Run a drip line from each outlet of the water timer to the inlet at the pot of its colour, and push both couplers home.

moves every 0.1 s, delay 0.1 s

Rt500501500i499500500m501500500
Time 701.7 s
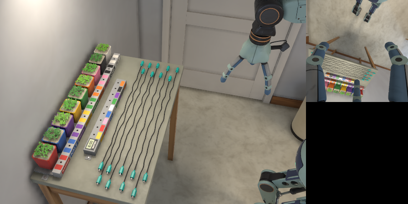C548 R578681434500600500460500408142t500418647i571541647m429541647e664612418

R500502500t500512500i490494500m510494500
R500506500
R500507500t500510499i491495499m509495499
Rt500507499i491495499m509495499
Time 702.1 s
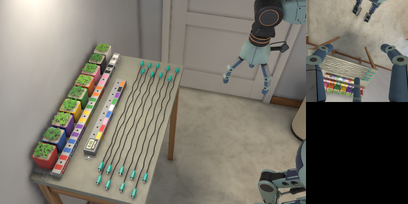C548 R578683434500600500460500408123t500430647i560535647m440535647e663612418

Rt500506500i490495500m510495500
Rt500505500i490494500m510494500
Rt500506500i489494500m511494500
Rt500507500i490494500m510494500 B501500500
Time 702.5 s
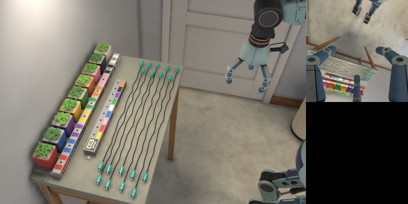C548 R578683434500600500460500408100t500438646i548528647m452528647e663612418

Rt500508500i490494500m510494500 B507501502
Rt500509500i490494500m510494500 B518502507
Rt500509500i490494500m510494500 B531504512
Rt500509500i490494500m510494500 B542506516
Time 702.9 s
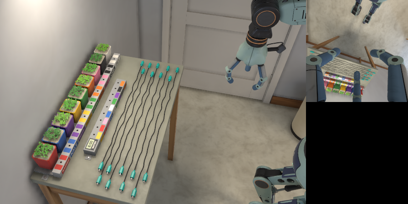C548 R572682434499600500462500407074t500449646i536521647m464521647e657612420

Rt500511500i490494500m510494500 B552508519
Rt500512500i489494500m511494500 B559509522
Rt500512500i496497500m504497500 B562509523
Rt500512500i496497500m504497500 B563509524
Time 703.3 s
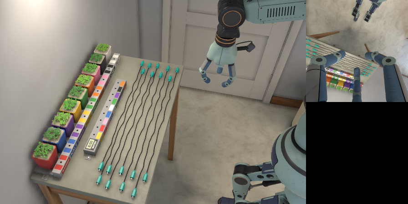C548 R546683435500600500468500405047t500463647i525514647m475514647e632612426

Rt500506500i499499500m501499500 B560509523
Rt500499499i496498499m504498499 B555508521
Rt500504500i499500500m501500500 B548507518
Rt500502500i499500500m501500500 B539506514
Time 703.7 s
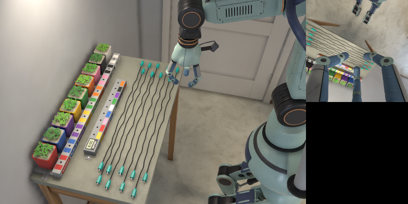C548 R521683433500600500474500403040t500469646i522513646m478513646e608612430

B528504510
Rt500503500 B515502506
Rt500501500i499499500m501499500
hold
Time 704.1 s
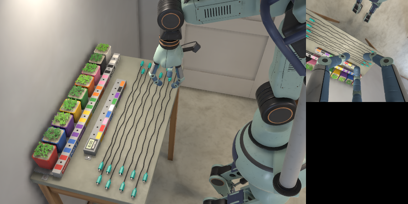C548 R512683432500600500476500403038t500472646i523513647m477513647e600612431

Rt500501500i499499500m501499500
Rt500502500i501500500m499500500
hold
Ri501501500m499501500
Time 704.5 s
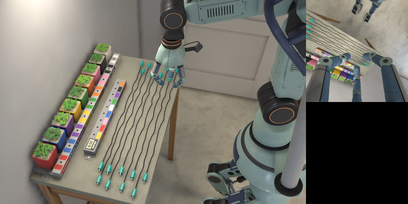C548 R513683432500600500476500403036t500474646i522512647m478512647e600612431

hold
hold
hold
R489500495500501500500
R478500490500504500500
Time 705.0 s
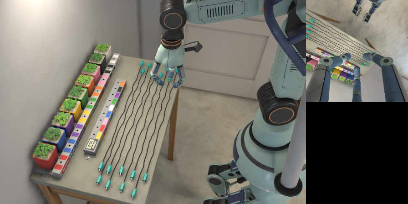C548 R513683432500600500476500403037t500474646i523513647m477513647e600612431

R470500487501513500500
R468501486502522499500
R467503486503526499500
R467504486503527499500
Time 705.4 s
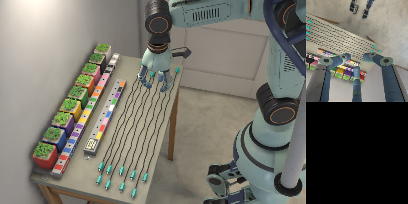C548 R500683427501600502454502411037t500474646i523513647m477513647e584615430

R470505486502528499500
R472506487502528499500
R473507488502527499500
R473509489501528498500
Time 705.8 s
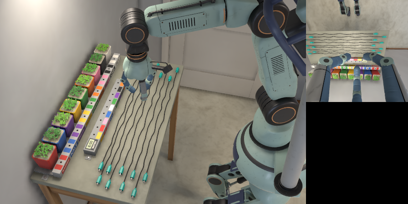C548 R487685421505600505422507437037t500474646i523513647m477513647e569620428

R475510489501528498500
R476511490501528498500
R477512490501527498500
R478514491500527498500
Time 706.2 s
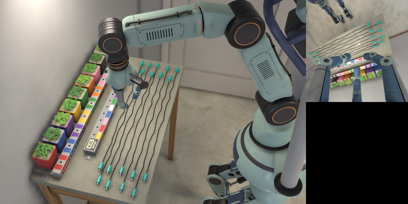C548 R477690416510599503404511474037t500474646i523513647m477513647e555628425

R479516491500528498500
R481517492500528498500
R482518493500527498500
R483519493499527498500
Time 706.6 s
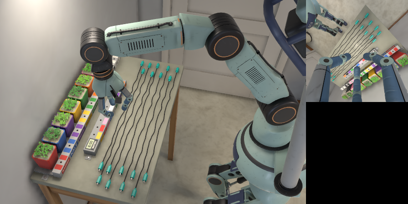C548 R468697412515599498402515515037t500474646i523513647m477513647e544637424

R484521494499528498500
R486522495499528498500
R488523495498528498500
R489524495498527498500
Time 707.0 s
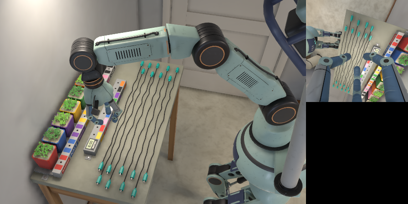C548 R461706409516598490418519554037t500474646i523513647m477513647e538643424

R490525496498527498500
R491526497498528499500
R492527497498527499500
R493528497497528499500
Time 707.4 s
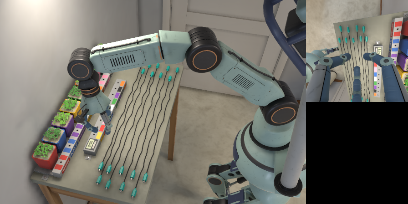C548 R457717407513597481447523581037t500474646i523513647m477513647e535646425

R494529498497528500500
R495530499497528500500
R497531499498527500500
R498534498498527500500
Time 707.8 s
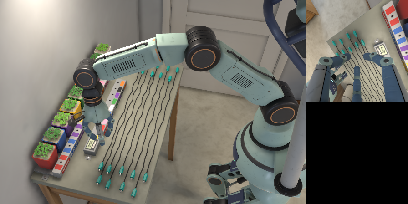C548 R454730406505596473484527595037t500474646i523513647m477513647e535646427

R498533498497525501500
R498530499498521501500
R499525500499515501500
R500520500499509500500
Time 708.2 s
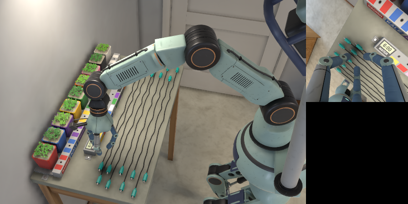C548 R453742406496595470515530594037t500474646i523513647m477513647e535646428

R500516500499504500500
R500513500
R500508500
hold
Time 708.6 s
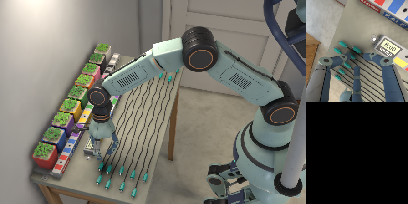C548 R453750406493595470522531592037t500474646i523513647m477513647e534648428

hold
hold
R500500500
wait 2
R501502501506501501500t500504500i496498500m504498500
R501503503511501502500
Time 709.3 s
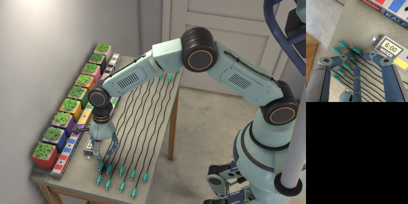C548 R453750406493595471522530593036t500474646i523513647m477513647e534648427

R501504503515501503500t500504500i496498500m504498500
R500505504518502503500t500504500i496497500m504497500
R500507504519502503500t500501500i499499500m501499500
R500508504517502504500t500502500i498498500m502499500
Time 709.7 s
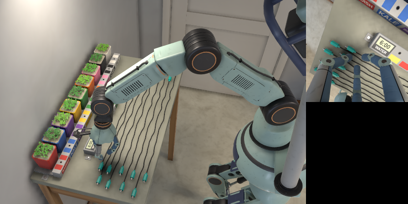C548 R453753408488599494524509597025t500480646i518510647m482510647e535647422

R500510503513501503500t500501500
R500511501509500502500t500499500i499500500m501500500
R500512501t500501500i498500500m502499500
R500511499t500499500i499500500m500499500
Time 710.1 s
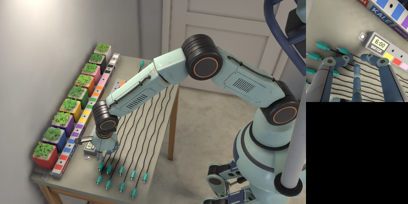C548 R453757410485598511525493597023t500480646i517509647m483510647e534648418

R499508496t500501500m501499500
R498504492t500501500
R498499491
R498495492
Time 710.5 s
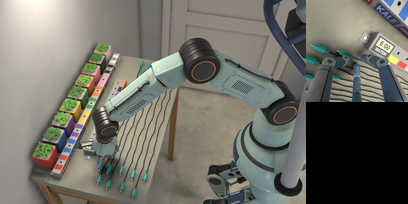C548 R453760407485598511525493597021t500482646i516509647m484509647e533650417

R499490495497500499500
R500487497493500499500
R501489498488499498500
R502493498483499497500
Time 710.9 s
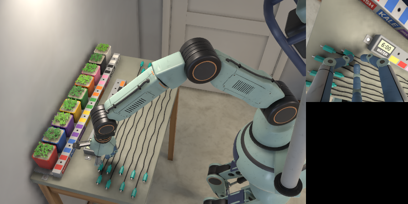C548 R452756405486599506525498597021t500482646i516509647m484509647e534649418

R501496498481499496500
R501497498481499496500
R501498498484499497500
R500498498489499498500
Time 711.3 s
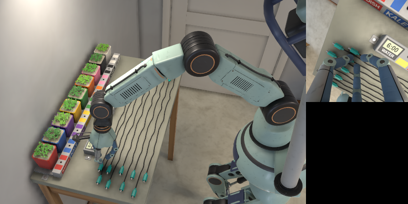C548 R453754403491597478524524594021t500482646i516509647m484509647e533649425

R500499498494499499500
hold
hold
hold
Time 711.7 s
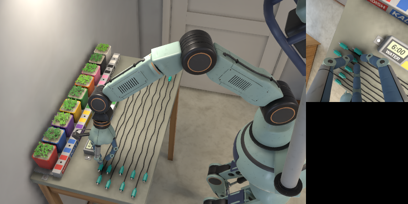C548 R453753402493595470523531592021t500482646i516509647m484509647e533649426

hold
R499500503505500499500
R499500505510500498500
R500501506514501496500
R499501507516501495500
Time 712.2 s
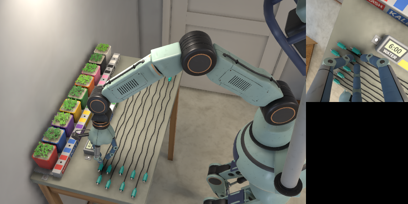C548 R453753404495598480524521595021t500482646i516509647m484509647e532650424

R499503508517500496500
R499505508516500496500
R499508505512501497500
R499509503507501499500
